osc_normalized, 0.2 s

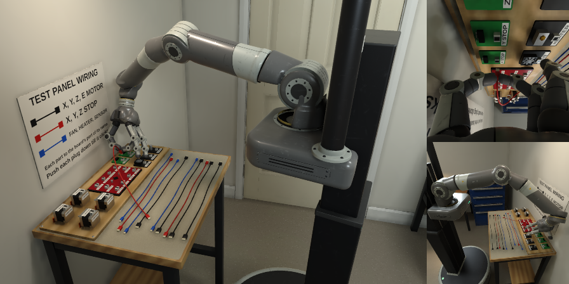R 736 44 62, -12 47 -87, -98 -19 3, 2, tips 0 -14 158, 30 95 176, 0 11 160, -30 94 177. Base. Camera -155 898 694, 43 -78 -45, -88 -48 -1

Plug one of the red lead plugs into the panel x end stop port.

[0.000, 0.000, 0.000, 0.000, 0.000, 0.000, 0.99, 0.000, 0.000, 0.000, 0.000, 0.000, 0.000, 0.000, 0.000, 0.000, 0.000, 0.000, 0.000, 0.000, 0.000, 0.000]
